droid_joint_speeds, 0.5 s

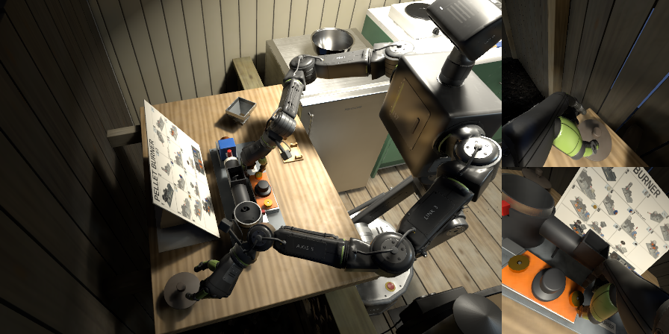R joints 71 26 -84 95 41 -74 67, 545 -56 50, -3 -1 -100, 100 9 -3, 21, tips 8 20 124, 15 67 125, 7 43 74, -10 40 66, -22 39 59. L joints 69 35 -74 61 20 -53 134, 756 326 110, 72 -26 -65, -33 -94 1, 35, tips 15 -12 124, 15 -81 125, 6 -44 74, -10 -40 66, -21 -39 60. Torso joints 464. Base. Camera 650 669 970, -8 -63 -77, -99 14 0

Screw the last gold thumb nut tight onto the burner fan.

[-0.01, 0.15, -0.01, 0.16, 0.10, 0.22, -0.36, 0.85, 0.005, 0.004, 0.000, 0.000, 0.000, 0.000, 0.000, 0.000, 0.000, 0.000, 0.000, 0.000, 0.000, 0.000, 0.000, 0.00, 0.00, 0.00, 0.01, 0.00, -0.01, 0.00, 0.64, 0.000, 0.000, 0.000, 0.000, 0.000, 0.000, 0.000, 0.000, 0.000, 0.000, 0.000, 0.000, 0.000, 0.000, 0.000, 0.000, 0.000, 0.000, 0.004]
